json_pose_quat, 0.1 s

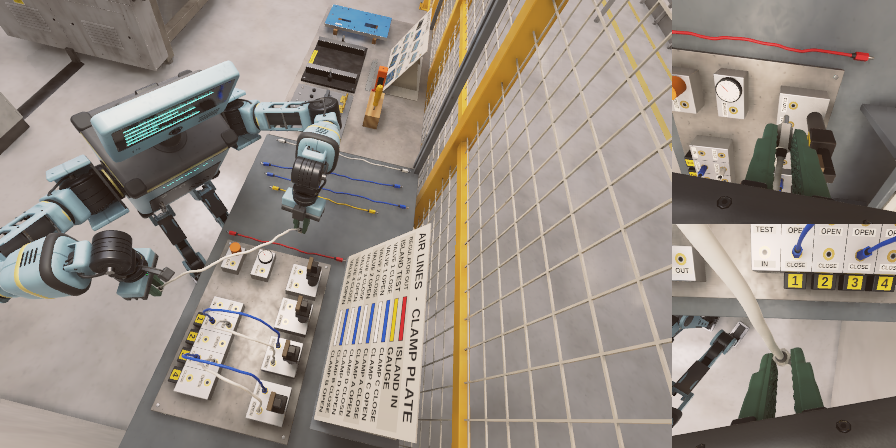R 428 -258 217, 6 5 -100, 74 -68 0, 15. L 542 133 231, 9 -17 -98, 90 44 1, 15. Base. Camera 891 -202 1062, -30 43 -85, 70 70 11
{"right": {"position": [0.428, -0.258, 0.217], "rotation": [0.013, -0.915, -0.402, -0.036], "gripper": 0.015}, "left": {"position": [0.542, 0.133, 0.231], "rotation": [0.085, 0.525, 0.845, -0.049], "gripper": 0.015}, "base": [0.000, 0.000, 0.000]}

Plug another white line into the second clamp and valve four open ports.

{"right": {"position": [0.442, -0.282, 0.208], "rotation": [0.022, -0.919, -0.389, -0.054], "gripper": 0.000}, "left": {"position": [0.582, 0.064, 0.215], "rotation": [0.179, 0.385, 0.903, -0.068], "gripper": 0.000}}
